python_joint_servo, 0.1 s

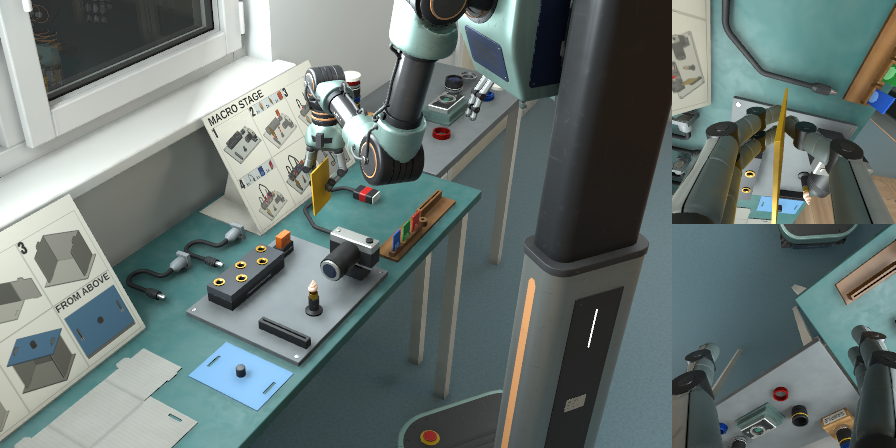R joints 13 -8 98 -8 -111 -91, 479 -197 938, 0 0 -100, 0 100 0, 126, tips 0 -75 146, 12 74 147, -12 74 147. L joints 4 6 95 3 -105 47, 419 280 862, -10 5 -99, -68 -74 4, 0, tips 0 7 145, 12 -7 146, -12 -7 146. Torso joints 841. Base. Camera -981 839 1744, 77 -32 -55, -39 -92 0
right.servo_j([0.231, -0.136, 1.711, -0.142, -1.940, -1.591])
right.gripper.move(0.126)
right.move_thumb(0.000, -0.075, 0.146)
right.move_index(0.012, 0.074, 0.147)
right.move_middle(-0.012, 0.074, 0.147)
left.servo_j([0.076, 0.098, 1.657, 0.051, -1.835, 0.824])
left.gripper.move(0.000)
left.move_thumb(0.000, 0.007, 0.145)
left.move_index(0.012, -0.007, 0.146)
left.move_middle(-0.012, -0.007, 0.146)
torso.move(0.841)
base.move(0.000, 0.000, 0.000)

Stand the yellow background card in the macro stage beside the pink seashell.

right.servo_j([0.230, -0.135, 1.713, -0.141, -1.940, -1.591])
left.servo_j([0.075, 0.098, 1.659, 0.050, -1.835, 0.824])
left.move_thumb(0.000, -0.017, 0.131)
left.move_index(0.012, 0.013, 0.136)
left.move_middle(-0.012, 0.012, 0.136)
base.move(0.005, 0.059, 0.042)
